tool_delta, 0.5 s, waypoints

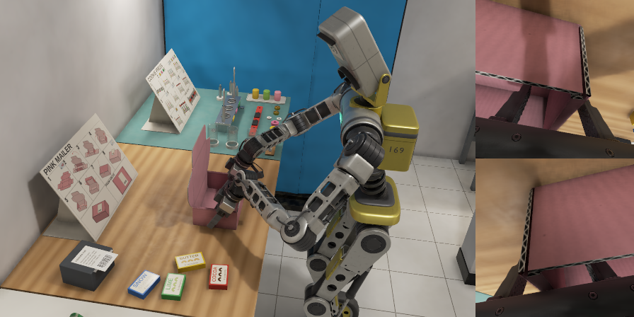R -17 1073 1552, -49 87 9, -14 3 -99, 70. L -52 1060 1325, -51 85 8, -15 0 -99, 68. Base. Camera 1099, 2 52 85, 100 -3 0

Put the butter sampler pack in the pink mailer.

R488460415498510503500 L473548441495514488503 B500500500
